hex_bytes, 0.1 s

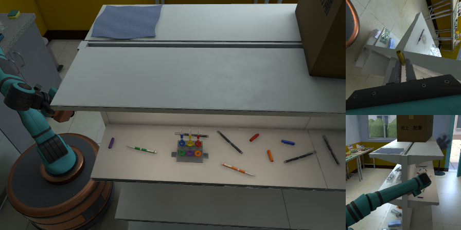R -447 789 769, 53 72 45, 49 -69 53, 12. Base. Camera 923, -3 74 67, 100 4 0

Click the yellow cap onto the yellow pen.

7FD7FD7FE800800800FF27EF71B81C
